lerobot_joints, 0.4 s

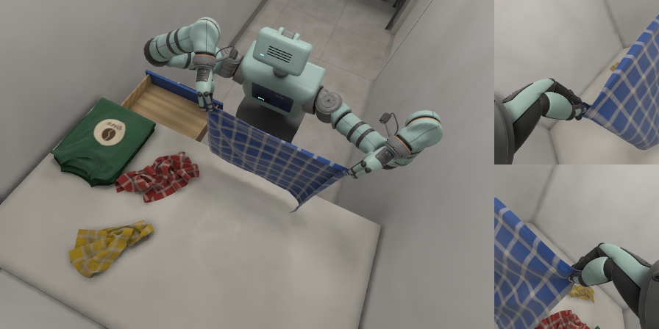R joints 122 66 -40 103 124 -115 98, 492 -105 1239, 21 26 -94, 94 20 26, 0, tips 11 35 105, 18 39 104, 4 37 105. L joints 91 80 0 86 143 -132 66, 492 343 1237, 17 -28 -94, -91 33 -26, 0, tips 18 -39 104, 18 -46 106, 4 -33 101. Torso joints 133. Base. Camera 935 152 1898, -44 -11 -89, -42 90 10
{"right_j1.pos": 122.3, "right_j2.pos": 65.9, "right_j3.pos": -40.4, "right_j4.pos": 103.2, "right_j5.pos": 124.1, "right_j6.pos": -114.8, "right_j7.pos": 98.0, "right_grip.pos": 0, "right_thumb_x.pos": 11.1, "right_thumb_y.pos": 35.5, "right_thumb_z.pos": 104.6, "right_index_x.pos": 18.2, "right_index_y.pos": 38.8, "right_index_z.pos": 104.4, "right_middle_x.pos": 3.6, "right_middle_y.pos": 37.2, "right_middle_z.pos": 104.5, "left_j1.pos": 90.8, "left_j2.pos": 79.8, "left_j3.pos": -0.4, "left_j4.pos": 86.4, "left_j5.pos": 142.6, "left_j6.pos": -132.1, "left_j7.pos": 66.1, "left_grip.pos": 0, "left_thumb_x.pos": 18.0, "left_thumb_y.pos": -39.5, "left_thumb_z.pos": 103.6, "left_index_x.pos": 18.3, "left_index_y.pos": -46.4, "left_index_z.pos": 105.9, "left_middle_x.pos": 4.2, "left_middle_y.pos": -32.9, "left_middle_z.pos": 100.5, "t1.pos": 132.8, "forward.pos": 0.0, "left.pos": 0.0, "turn_left.pos": 0.0}

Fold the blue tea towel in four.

{"right_j1.pos": 122.4, "right_j2.pos": 66.0, "right_j3.pos": -40.3, "right_j4.pos": 103.2, "right_j5.pos": 124.2, "right_j6.pos": -114.9, "right_j7.pos": 97.9, "right_grip.pos": 0, "right_thumb_x.pos": 18.4, "right_thumb_y.pos": 72.0, "right_thumb_z.pos": 81.4, "right_index_x.pos": 13.5, "right_index_y.pos": 15.0, "right_index_z.pos": 89.0, "right_middle_x.pos": 4.6, "right_middle_y.pos": 26.4, "right_middle_z.pos": 97.3, "left_j1.pos": 90.8, "left_j2.pos": 79.9, "left_j3.pos": -0.4, "left_j4.pos": 86.4, "left_j5.pos": 142.7, "left_j6.pos": -132.2, "left_j7.pos": 66.1, "left_grip.pos": 0, "left_thumb_x.pos": 18.6, "left_thumb_y.pos": -72.0, "left_thumb_z.pos": 81.8, "left_index_x.pos": 15.5, "left_index_y.pos": -19.7, "left_index_z.pos": 91.4, "left_middle_x.pos": 4.0, "left_middle_y.pos": -30.0, "left_middle_z.pos": 98.4, "t1.pos": 132.8, "forward.pos": 0.1, "left.pos": 0.0, "turn_left.pos": 0.0}
